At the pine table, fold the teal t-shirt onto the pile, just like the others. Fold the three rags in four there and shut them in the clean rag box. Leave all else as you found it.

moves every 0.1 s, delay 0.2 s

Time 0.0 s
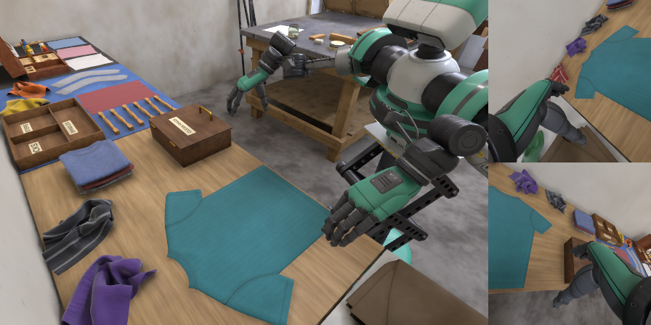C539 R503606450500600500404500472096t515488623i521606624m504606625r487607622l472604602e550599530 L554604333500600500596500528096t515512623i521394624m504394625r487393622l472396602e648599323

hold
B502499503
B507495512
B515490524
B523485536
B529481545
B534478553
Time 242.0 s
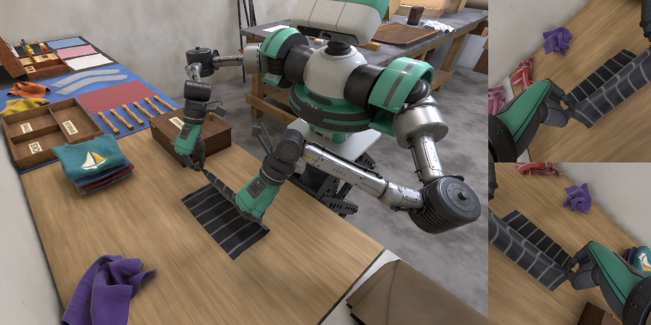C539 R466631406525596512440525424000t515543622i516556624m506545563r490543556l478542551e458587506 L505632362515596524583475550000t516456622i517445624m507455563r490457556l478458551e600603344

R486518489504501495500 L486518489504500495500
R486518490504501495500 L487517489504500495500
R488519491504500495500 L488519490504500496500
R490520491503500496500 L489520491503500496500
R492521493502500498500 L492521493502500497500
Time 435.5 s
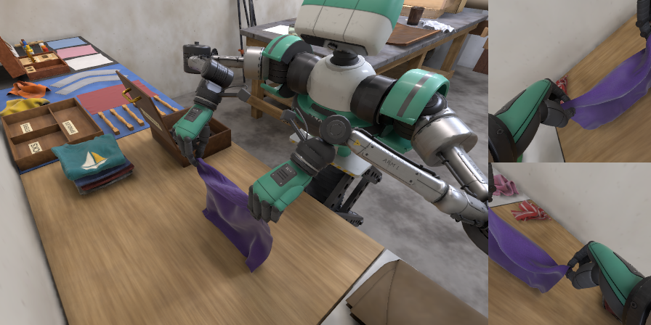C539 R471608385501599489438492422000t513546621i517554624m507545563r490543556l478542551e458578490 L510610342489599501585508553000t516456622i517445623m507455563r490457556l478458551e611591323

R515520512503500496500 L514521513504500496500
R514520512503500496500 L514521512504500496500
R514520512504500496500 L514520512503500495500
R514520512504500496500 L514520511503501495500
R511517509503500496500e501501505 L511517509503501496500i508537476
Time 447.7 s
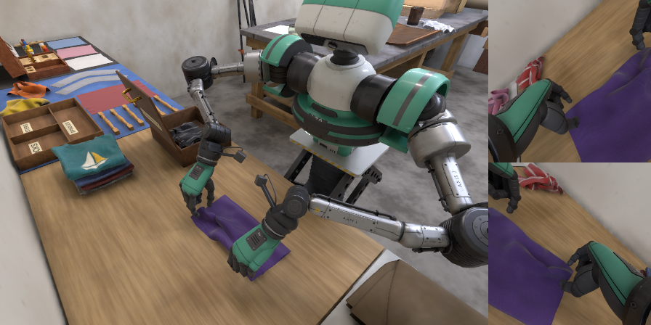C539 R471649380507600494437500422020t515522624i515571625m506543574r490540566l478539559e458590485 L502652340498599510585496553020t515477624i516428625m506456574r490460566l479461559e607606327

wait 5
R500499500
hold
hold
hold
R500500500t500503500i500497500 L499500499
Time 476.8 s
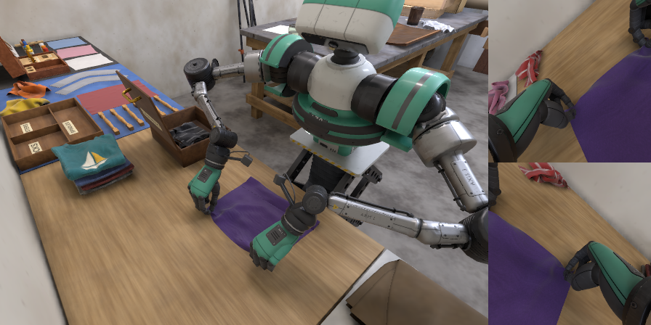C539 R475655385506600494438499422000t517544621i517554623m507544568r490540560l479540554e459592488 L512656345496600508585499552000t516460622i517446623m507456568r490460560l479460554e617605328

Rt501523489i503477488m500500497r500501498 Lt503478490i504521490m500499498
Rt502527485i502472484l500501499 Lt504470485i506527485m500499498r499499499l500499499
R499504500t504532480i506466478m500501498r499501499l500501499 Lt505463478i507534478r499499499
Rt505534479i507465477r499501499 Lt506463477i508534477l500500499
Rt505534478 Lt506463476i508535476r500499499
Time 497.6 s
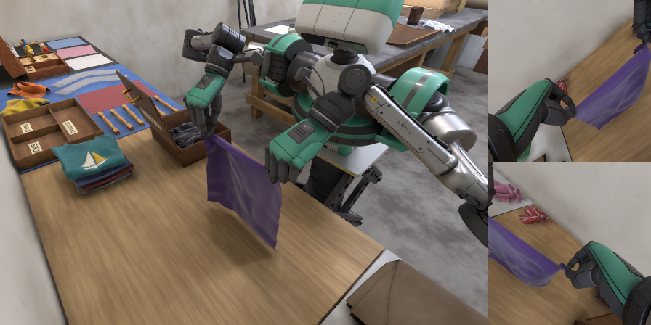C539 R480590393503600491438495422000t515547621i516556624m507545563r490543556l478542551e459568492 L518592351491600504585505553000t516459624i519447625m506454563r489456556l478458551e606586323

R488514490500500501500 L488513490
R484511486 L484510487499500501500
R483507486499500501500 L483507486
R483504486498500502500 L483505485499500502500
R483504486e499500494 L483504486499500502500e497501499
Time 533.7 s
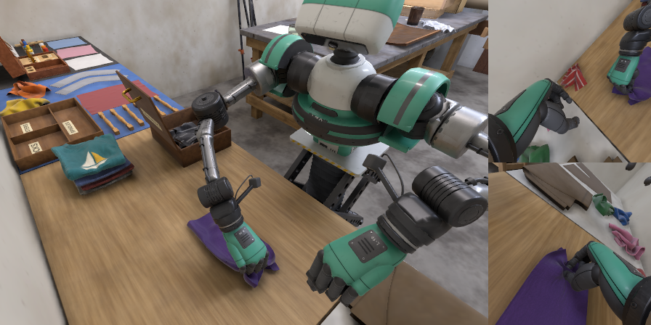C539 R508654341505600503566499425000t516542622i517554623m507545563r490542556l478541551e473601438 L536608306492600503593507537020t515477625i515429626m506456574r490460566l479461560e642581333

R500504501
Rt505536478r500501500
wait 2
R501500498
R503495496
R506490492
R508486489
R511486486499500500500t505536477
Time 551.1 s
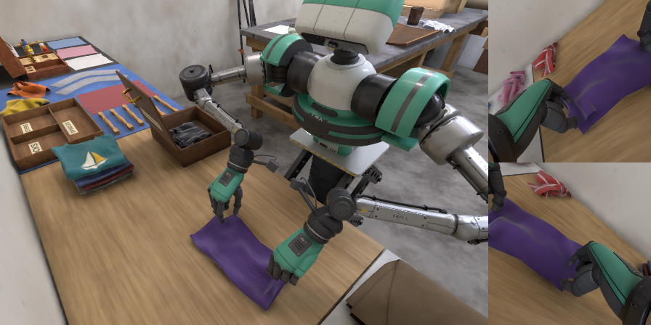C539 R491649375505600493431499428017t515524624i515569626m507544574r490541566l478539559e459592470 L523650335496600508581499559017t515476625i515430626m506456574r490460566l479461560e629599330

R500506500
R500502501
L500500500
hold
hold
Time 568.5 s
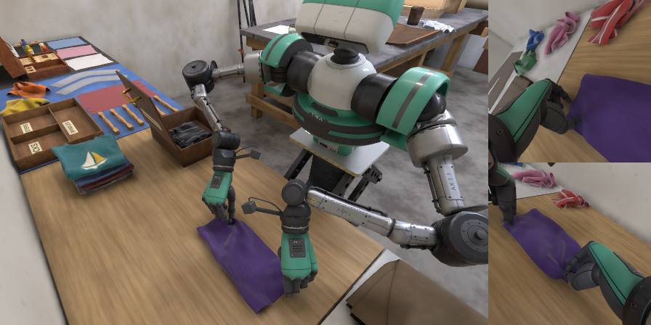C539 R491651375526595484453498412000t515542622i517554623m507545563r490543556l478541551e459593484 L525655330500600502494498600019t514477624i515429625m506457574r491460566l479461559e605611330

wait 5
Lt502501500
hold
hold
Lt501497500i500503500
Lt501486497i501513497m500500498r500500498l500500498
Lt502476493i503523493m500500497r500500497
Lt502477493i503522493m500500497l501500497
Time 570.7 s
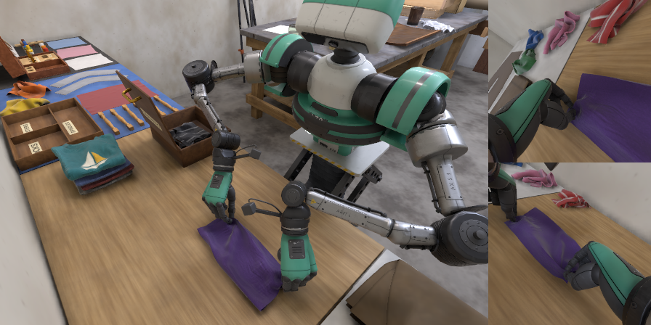C539 R491651375526595484453498412000t515542622i517554623m507545563r490543556l478541551e459593484 L525656330500600502494498600000t515461622i517445624m507456565r490460559l479460553e605611330

Lt499511502i498491501m500502504r500500502
Lt499511502i498492501m500501504r500500502l501500502
L501503501t500511501r500500502
Lt500510502i499495502r500500502
L500503500t500503501i500499501m499499502r500499502
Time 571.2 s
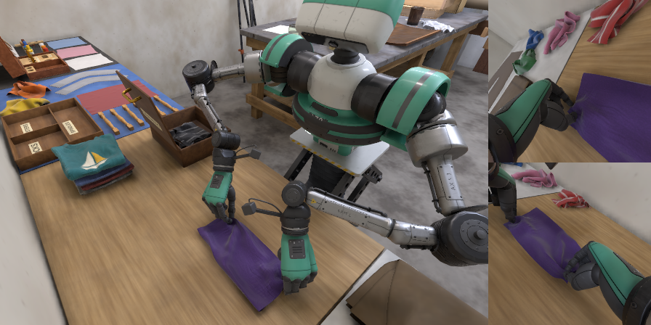C539 R491651375526595484453498412000t515542622i517554623m507545563r490543556l478541551e459593484 L525656330500600502494498600005t515467623i515437625m507458572r490460564l479461559e606611330

Lt501491498i501506498m499499501r500499501l500500499
L501503500t502478494i503518494m500499498r500499498l500500497
Lt503471490i504525490m500500497
Lm500500497r500500497l501500497
Lt502484494i502514494m500500497r499500497
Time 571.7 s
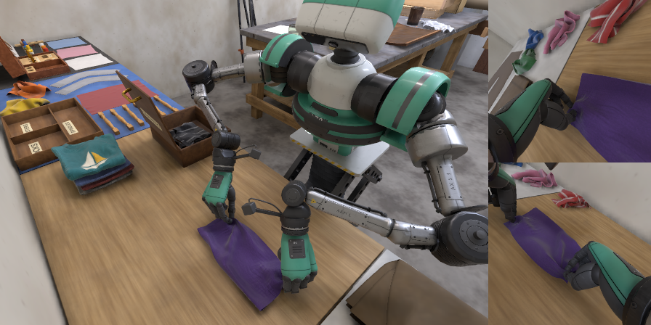C539 R491651375526595484453498412000t515542622i517554623m507545563r490543556l478541551e459593484 L525656330500600502494498600000t515460622i517445623m506457572r490459564l479461558e605611330

L500502500t502488496i502511496m500500497l501499498
Lt501492498i501507498m500500497r500500497l500500498
L500503500t501495499i501504499m500500497l500500498
Lt501498500i500502500m500500497r500499497l500500498
R500500500 Lt501497499i500504499m500500497l500499498
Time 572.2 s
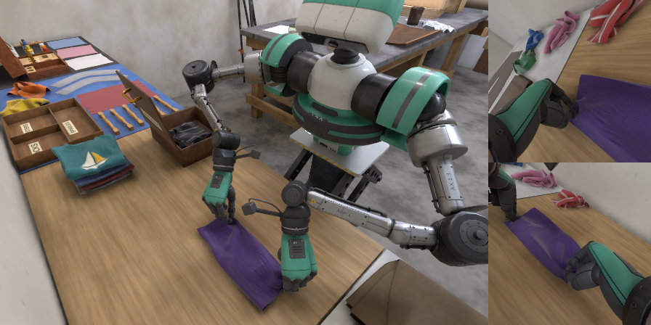C539 R491651375526595484453498412000t515542622i517554623m507545563r490543556l478541551e459593484 L525656330500600502494498600000t515459622i516444623m506456568r490459560l479460555e605611330

Lr500499498
Lt502490496i502511496m500499499r500499499l500499499
L501502500t503480491i504519491l500499500
Lt505469483i506530482
L500503499t506463478i508535477l500499500
Lt506463477m500500499r499499499l500499499
Li508536476
Lt506462477
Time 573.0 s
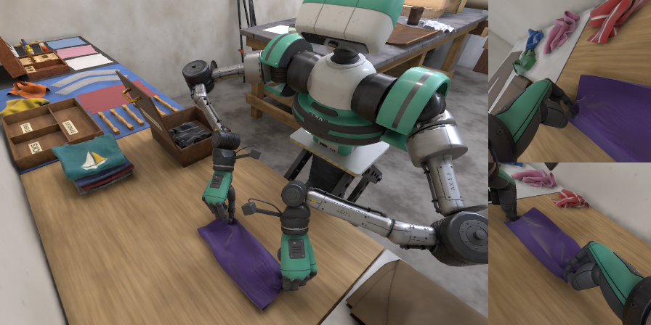C539 R491651375526595484453498412000t515542622i517554623m507545563r490543556l478541551e459593484 L525656330500600502494498600000t515459622i516445624m506455564r490458557l478458552e605611330

Li508537476
hold
hold
Li508538475
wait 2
R499496499500501501500 L500497499500502500500
R498491498500502503500 L500492499500505500500
R496485496501502505500 L499484498499508501500
R495482494501503506500 L498479497498510501500
R493481493501503506500 L496478496498511500500
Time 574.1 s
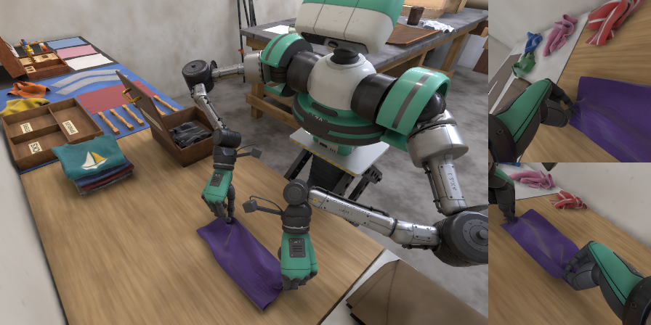C539 R490649374523596484451497413000t515542622i517554623m507545563r490543556l478541551e459592484 L525654330500600502499498600000t515457622i517444624m507455563r489457556l478458551e606610330

R490483492500503506500e498490489 L494480496498511500500
R487484490500503505500 L491481493497511501500t507463477
R486484489500503504500 L489482491497511501500
R485485488500504504500 L488484491497511501500
R484486488500504505500 L487486490497510501500t507463476
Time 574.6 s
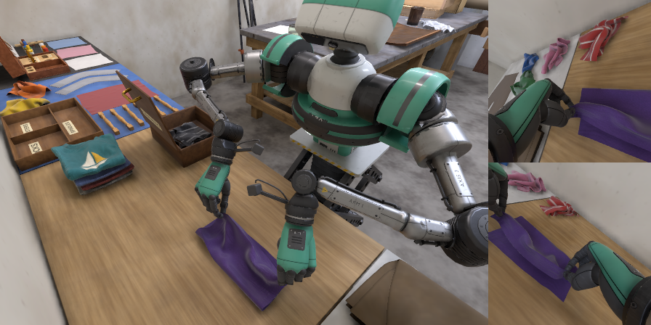C539 R485640370512598484447493416000t515542622i517554623m507545563r490543556l478541551e458588479 L522643326499600497519503598000t515456622i517443624m507455563r489457556l478458551e608606327

R484488488500503505500 L487487490496510501500i509540474
R484489487499502505500 L486488490496509502500
R484491487498502504500 L485490489496508502500
R484492487498502504500 L485491489497507502500
R487494489499502504500e500495492 L488493491497506502500e499494498
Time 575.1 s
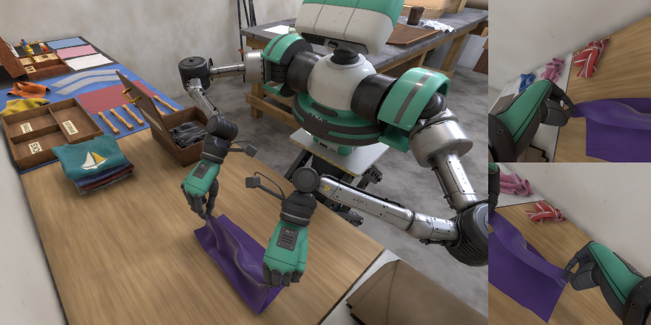C539 R476633363503598482443487419000t515542622i517554623m507545563r490543556l478541551e458586474 L515636321496600491536509593000t515456622i516443624m507455563r489457556l478458551e608602326

R490496492499502503500 L491496493498505502500
R495498496 L495498496
hold
L500499500499500500500m500499500
hold
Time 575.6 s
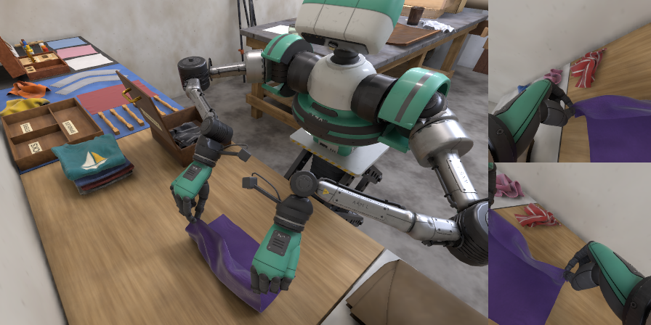C539 R471631358499598480442483421000t515541622i517554623m507545563r490543556l478541551e458584470 L510633317494599488544513589000t515456622i516444624m507456563r489457556l478458551e607600326

hold
hold
hold
L501501501
hold
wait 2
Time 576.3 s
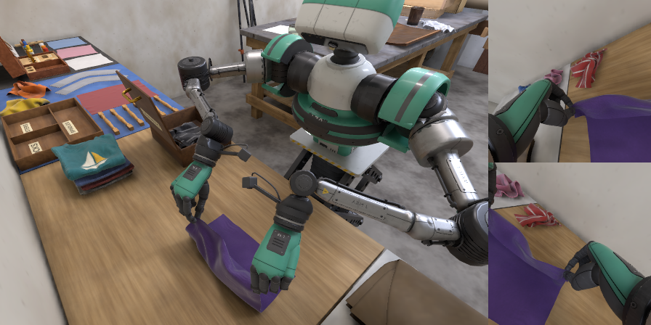C539 R471631358499598480442483421000t515541622i517554623m507545563r490543556l478541551e458584470 L510633317494599488544514589000t515456622i516444624m507455563r489457556l478458551e607601326

hold
R499500499 L499499500
R493501494 L494499496
R486502489 L488498491
R481503486501500499500 L485497489
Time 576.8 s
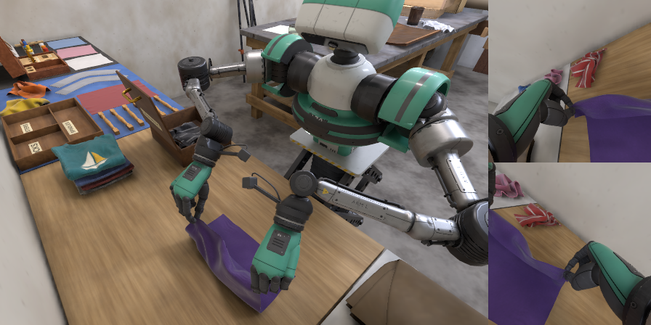C539 R471631358499598480442483421000t515541622i517554623m507545563r490543556l478541551e458584470 L509633316494599488544514589000t515456622i516444624m507455563r489457556l478458551e607601326

R482504486501499498500 L486496490
R489503492502499498500 L492495495
R499501500502500498500 L501495501
R510498510 L511496511
R518498517501500498500e498496511 L519497518
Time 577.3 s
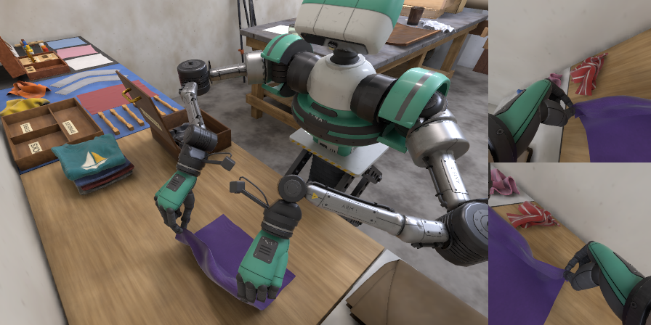C539 R463633352501599483442487420000t515542622i517554623m507545563r490543556l478541551e459585466 L504632312494599488544514589000t515456622i516444624m507455563r489457556l478458551e601601326

R519500518503500497500 L522500520501499500500
R517503516504500496500 L520503518502499499500
R516506514504500495500 L518507516502498498500
R515509513504500495500 L517511515502498498500e509499500
R514510512505500495500i508463475 L515514515503498499500
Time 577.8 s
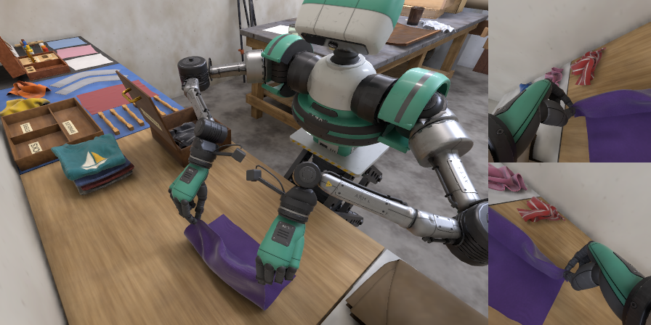C539 R472633360506599487441493419000t515542622i517554623m507545563r490543556l478541551e458584469 L513632321494599489543513590000t515456622i516444624m507455563r489457556l478458551e607601326

R513512512505500495500 L514514513503498499500
R512513511504500495500 L513517512503497498500
R511515510504500495500 L512519511503497498500
R509517509504500495500 L510520510504497498500
R508517508504500495500e501503501 L508521508505497498500
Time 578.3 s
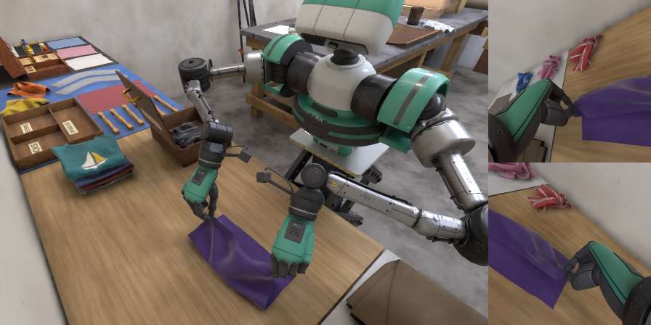C539 R479640367515599495441505419000t515542622i517554624m507545563r490543556l478541551e458586472 L520640329497600493539507592000t516456622i516444624m507455563r489457556l478458551e612602326

R506515506503500496500e501502500 L506518506504498498500i509539474
R504511503502500498500 L504513504503498498500
R502507502 L502507502t507467478
hold
hold
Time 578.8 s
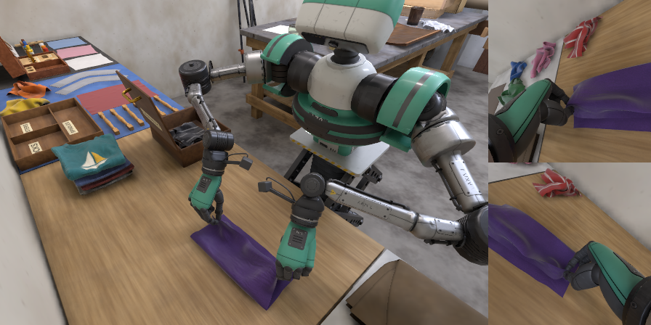C539 R482648370521598501442513420000t515542622i517554624m507545563r490543556l478541551e458588472 L524649332500600500535500594000t514452621i517445624m507455563r489457556l478458551e614605328

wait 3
R500500500
hold
L500499500
hold
hold
R501502501 L501503500
R502505502499500501500 L501505501
R502506502 L501506501
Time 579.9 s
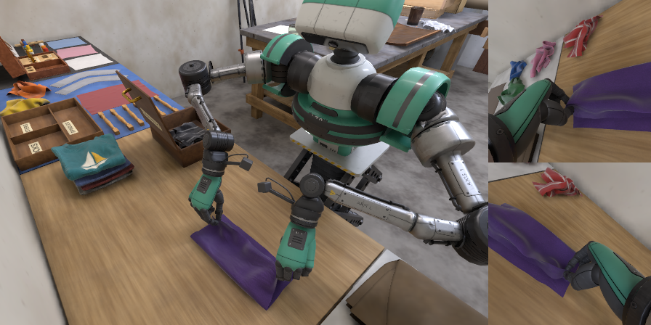C539 R482648370521598501442513420000t515542622i517554624m507545563r490543556l478541551e458588472 L524649332500600500535500594000t514452621i517444624m507455563r489457556l478458551e614605328

R502506502499500501500 L501506501
R503506503 L502507501
R503506503499500501500 L502506501
L501504501500500501500
hold
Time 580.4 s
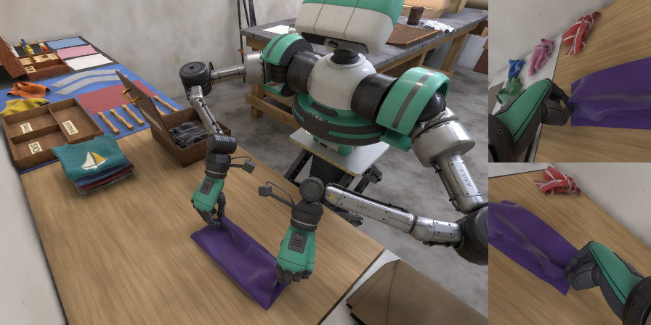C539 R483651371520598499442511420000t515542622i517554624m507545563r490543556l478541551e458590473 L524653333500600500535500594000t514452621i517444624m507455563r489457556l478458551e614606328

hold
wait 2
Rt505534480i507466478m500499500 Lt507470481i508536477m500501501
Rt503519492i504480491m500498503r500499502l500500502 Lt504486493i504522490m500501504r500501504l501502502
R501500500499500501500t501498500i499500500m499498508r500499505l501498506 Lt501507501i500502499m500501508r501504505l501502506
R502500501t500492502i499506502m499499509r500498505l501498507 L500499500t501513503i499496501m500501509r500501505l501502507
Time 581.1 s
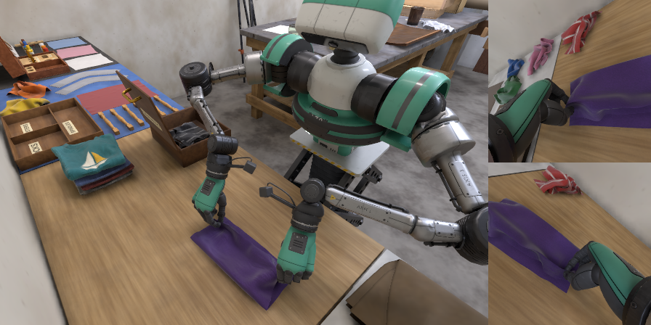C539 R483652372519598499441510420000t515542622i517554624m507545563r490543556l478541551e458591473 L525654333499600500535500594000t514452621i517444624m507455563r489457556l478458551e615606329

R502499502499500501500t500487502i498511502r500499504 L501499501500500499500t502518503i499491501r500500503
R503499502499500501500t500491502i499508502m500501503l501499503 L501498501t502513503i499493501r500500502l500501503
R506499504498501502500t500493500i499506500m500500502r500500502 L503497501500501500500t500509501i499493500m500500502r500500502
R509498508498501502500t500500499i500501500r500500502l500500501 L505495501500502500500t500501500i500498500r500500502
R514496512498500502500t500498500i500503500r500500502 L508491500500504500500t500502500i500496500r500500502
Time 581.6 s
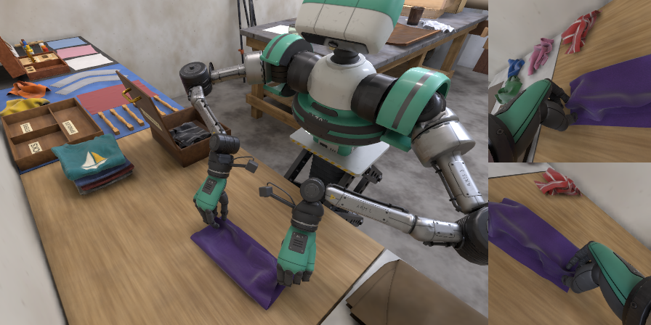C539 R484652372518598497441508419008t515530625i515563626m506544573r490541563l479539559e458591474 L525653333500600500535500594008t515470624i515437625m507457573r490459563l479461559e615606328

R517493515499500502500t500499500i500502500 L510486498500506500500t500501500i500498500r500500502
R515486515t500496500i500505499r500499501e499493508 L510480496500509500500t500504500i500495500
R508480513500500501500t500499500i500502500r500499501e498488509 L508477495500512500500t500502500i500498500
R501478511t500497500i499503500 L505479496500515500500t500503500i500497500
R496479509t500497500i499503500 L501481498500516500500t500502500
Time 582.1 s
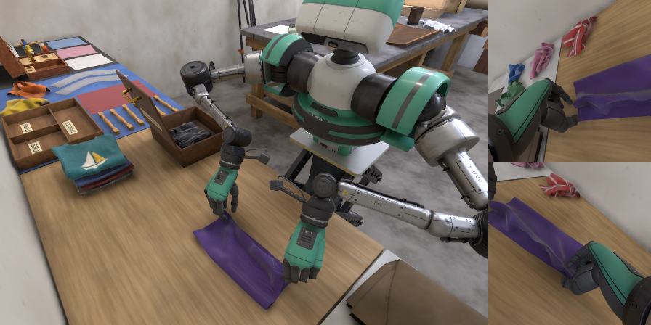C539 R491648378514599494440504420013t515527624i515566625m506543574r490541565l478539560e458590478 L529647332500600500543500590014t515474625i515432625m507457575r490460566l478461559e621601328

R492480509i500502500 L499483499500516500500t500503500i500497500
R490481511t500498500i500502500 L498485498500515500500
R487481513 L497486497500515500500t500502500
R486482513 L497487497500515500500t500502500i500499500
R488485511 L497491498500513501500
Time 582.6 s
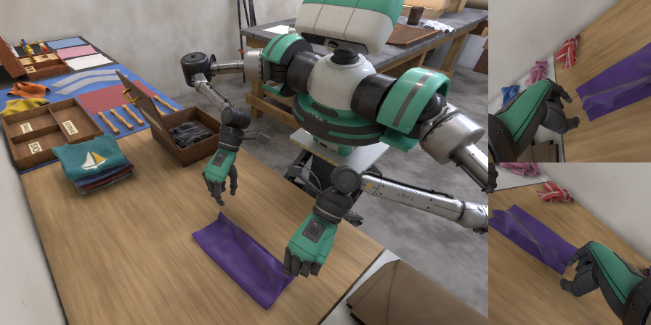C539 R488638384514599494440503420018t515523624i515570625m506543574r490540566l478539560e458585485 L530637331500600500567500575020t515478625i515428625m507457575r490460566l478461559e629593328

R490490509 L498495498500509501500
R494494505 L499498499501505500500
L499498499
hold
hold
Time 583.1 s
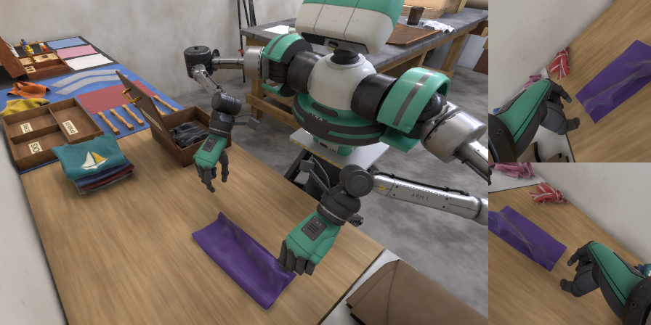C539 R482631389514599494440503420019t515523624i515571625m506543574r490540566l478539560e459582493 L528633330500600500580500560023t515480625i515427625m507457575r490460566l478461559e632590329

R498498505500499500500 L496499503500503500500
R495496510 L491498507500507500500i500499500
R492493516500499500500 L486497512500512501500
R490491520500498500500 L482496515501516501500t500501500
R489490522501498500500 L480496516501517501500e483505496
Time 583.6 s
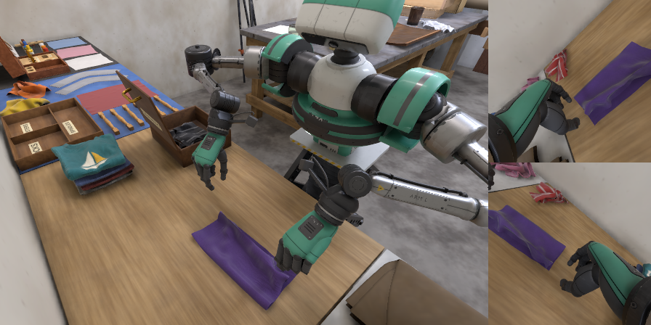C539 R481630391513599494441503419019t515523624i515571625m506543574r490540566l478539560e459582496 L526633331500600500583500556023t515480625i515427625m507457575r490460566l478461559e631591328

R490491522501498501500 L479497516501517500500t500502500i500499500e481504495
R491492521501498501500 L479498515501517500500t500501500
R491492520501498501500 L479498516501518501500t500501500i499498500
R492492519501498500500 L480499517501517501500t500501500
R493493519501498500500 L479499517501517501500i500499500
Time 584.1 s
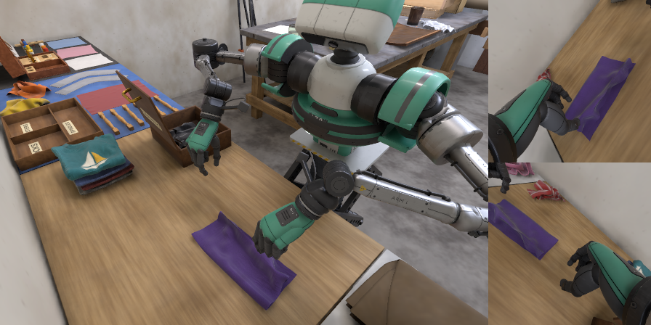C539 R475626402512599496444503417019t515523624i515571625m506543574r490540566l478539560e464580509 L515631339500600502596499528025t515481625i515426625m507457575r490460566l478461559e621594326

R493494519501497500500 L478500517501517500500t500501500
R494495518501497500500 L478501517501517500500t500501500i500499500
R494495517501497500500 L478503517500517500500
R495495517501498499500 L478503517500517501500t500501500i500499500
R495495517501498499500 L478504517501517500500
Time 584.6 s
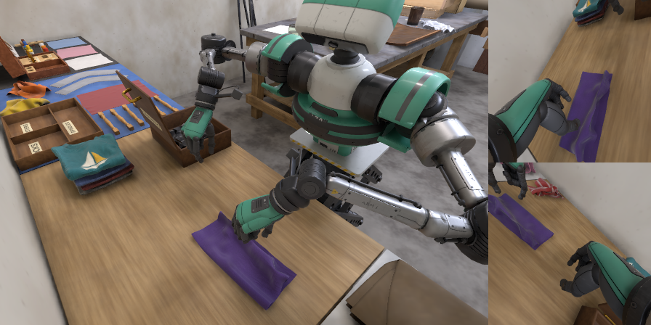C539 R471622412511599498447504415019t515523624i515571625m506543574r490540566l478539560e470578520 L504631347501600504600499496027t515482625i515424625m507457575r490460566l478461559e608598325

R496495517501498500500 L477505517501517500500t500501500i500499500
R496495516501497500500 L477506517500517500500t500501500
R496496516501497500500 L477506518500517501500t500501500i500499500
R496496515501498500500 L478508518500517500500
R497496514501498500500 L478511518500517500500
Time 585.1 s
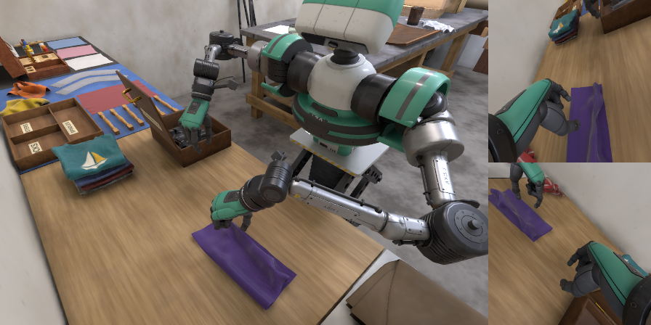C539 R468620421512599500451506413019t515523624i515571625m506543574r490540566l478539560e477578528 L491634356502600504594499465028t515483625i515423625m507457575r490460566l478461559e592602327

R497496514502497500500 L478517519500517500500
R497497513502497501500 L479522519500517500500
R498497510502498501500 L483522515499514500500e475503513
R499498507 L488517511499510500500
R500499503501499500500 L494509505
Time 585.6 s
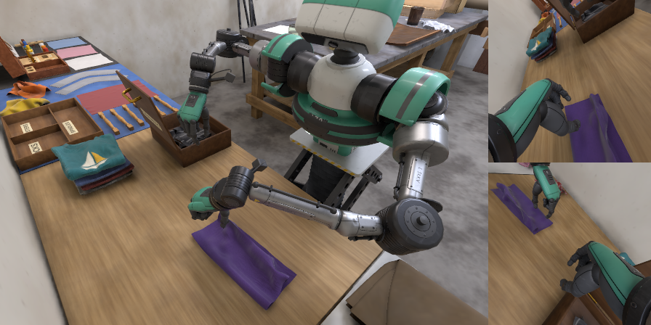C539 R465618429511599503455507411019t515523624i515571625m506543574r490540566l478539560e483577534 L479642366504600503578499437029t515484625i515422625m507457575r490460566l478461559e575606334

R500500501 L498503502500501500500
hold
hold
L501504499
L502509499
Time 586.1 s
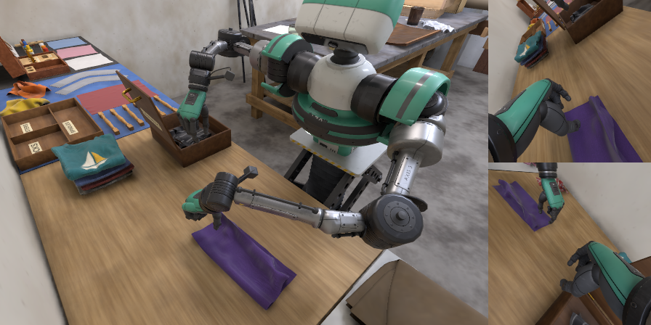C539 R465617431510599504456508410019t515523624i515571625m506543574r490540566l478539560e484577535 L476647369505600502572498430029t515484625i515422625m507457575r490460566l478461559e570606336

L502511499
L502511499
L502511499
L502511499
hold
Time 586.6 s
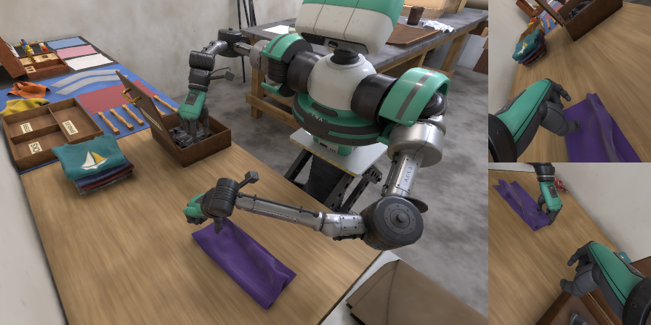C539 R465618431510599504456508410019t515523624i515571625m506543574r490540566l478539560e484577535 L476651368505600502572498430029t515484625i515422625m507457575r490460566l478461559e571608337

L500502500
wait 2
L500500500
L500501500
L501502500
L501503500
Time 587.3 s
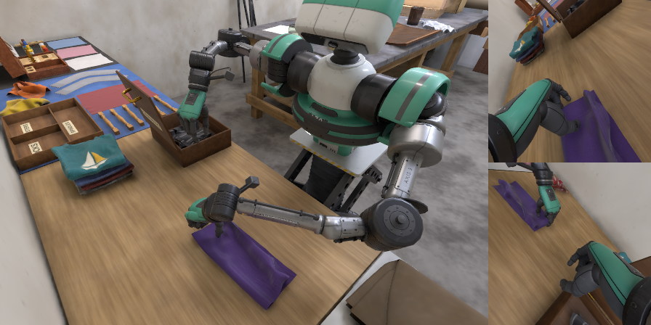C539 R465618431510599504456508410019t515523624i515571625m506543574r490540566l478539560e484577535 L477654368505600502572498430029t515484625i515422625m507457575r490460566l478461559e572609337

L500503500
L500503500
L500503500
L500503500
L501504500
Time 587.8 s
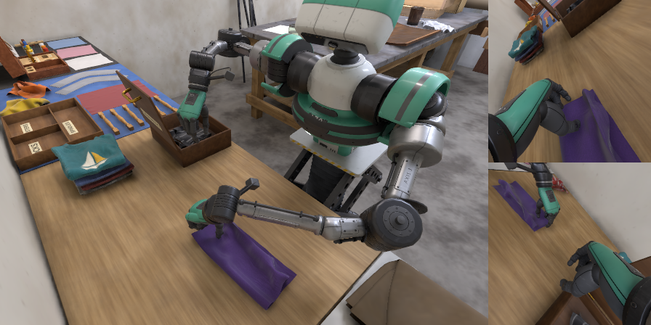C539 R465618431510599504456508410019t515523624i515571625m506543574r490540566l478539560e484577535 L477656368505600502572498430029t515484625i515422625m507457575r490460566l478461559e572610337

hold
Lt501500500
Lt501501500
L501503500
Li500499500
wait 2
Lt501498500i500502500
Lt501490499i501509499m500500498r500500498l501499499
Lt502482497i502518497m500500497r500500497l501500497
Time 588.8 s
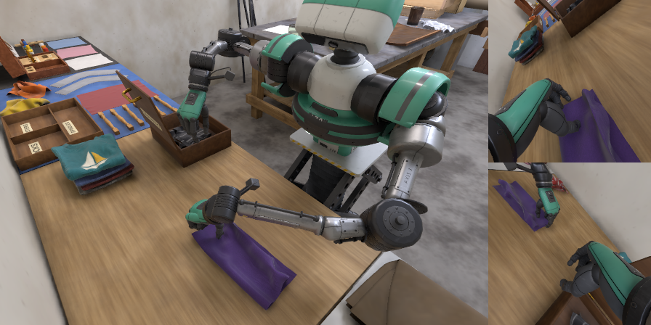C539 R465618431510599504456508410019t515523624i515571625m506543574r490540566l478539560e484577535 L477656368505600502572498430029t515484624i515423625m507457575r490460566l478461559e572610337

L500504500t502477495i503521495m500500497r500500497l501500497
L500503500t502477494i502520494m500500497r500500497
Lt500489498i500508498m500500497r500500497l501500497
L500502500t499500501i499500501m500500497r500500497
Lt499503502i499498502m500500497r500500497l500500498
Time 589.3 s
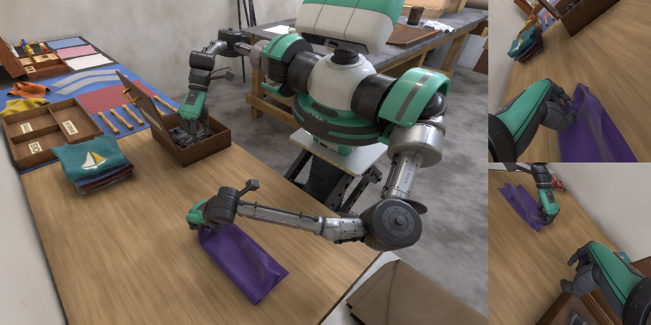C539 R465618431510599504456508410019t515523624i515571625m506543574r490540566l478539560e484577535 L477657368505600502572498430000t517463620i517444621m507457571r490460562l479461557e572610337

L501503500t499504502i499497502m500500497r500499497l500500498
Lt499504502m500500497l500499499
L501504499t499505502i499496502m500500499r500499500
Lt499508502i499492502m499500502r500500502l500500503
Lt499512502i499488502m499500507r500501506
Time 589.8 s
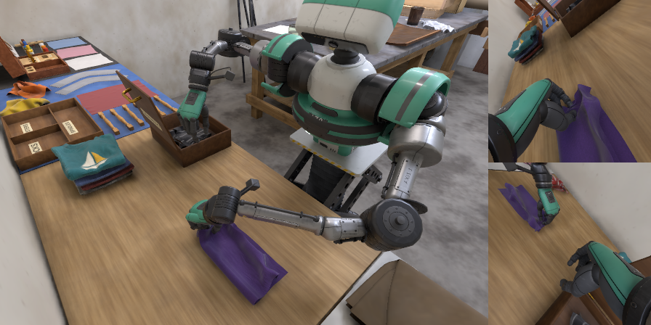C539 R465617431510599504456508410019t515523624i515571625m506543574r490540566l478539560e484577535 L477656368504600502572498430000t516463622i516443623m507456566r490459558l479460553e572610337

Lt499513502i499487502r500501504l500501506
L500504499t500513502i499487502m500500505r500500503
Lt500511502i499489502r500500502l500500502
Lt500510501i499490501r500500502l500500501
Li499491501m500500501r500500502
